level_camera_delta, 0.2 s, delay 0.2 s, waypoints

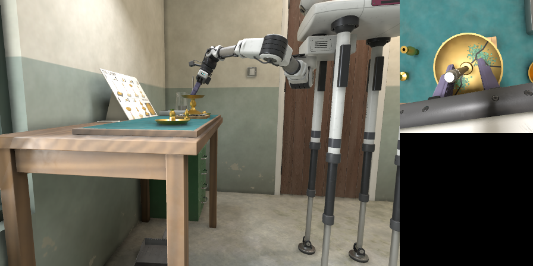R -34 -51 1224, -47 88 1, 3 0 100, 41. Base. Camera 894, 0 12 99, 100 0 0

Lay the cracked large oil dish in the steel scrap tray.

R500502500500500500471 B501500500
